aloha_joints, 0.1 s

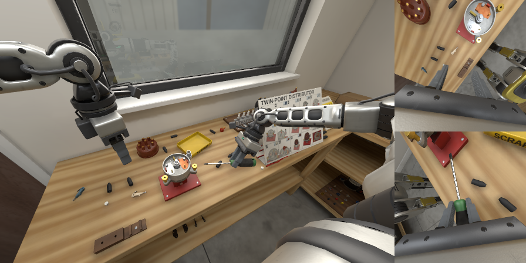R joints 94 79 -119 99 -58 62 -56, 365 -332 71, -5 52 -85, 86 -41 -30, 26. L joints 111 19 -98 95 -71 87 1, 416 31 255, -1 1 -100, -96 -29 0, 56. Torso joints 480. Base. Head -27 38. Camera 117 -39 506, 71 -35 -61, -45 -89 0
[1.931, 0.335, -1.718, 1.662, -1.231, 1.525, 0.018, 0.50, 1.646, 1.381, -2.078, 1.721, -1.010, 1.079, -0.985, 0.24, 0.480, 0.000, 0.000, 0.000, -0.465, 0.662]

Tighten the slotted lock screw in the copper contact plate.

[1.939, 0.181, -1.676, 1.505, -1.204, 1.559, -0.024, 0.50, 1.657, 1.381, -2.067, 1.726, -0.975, 1.091, -0.818, 0.15, 0.480, 0.000, 0.000, 0.000, -0.464, 0.662]
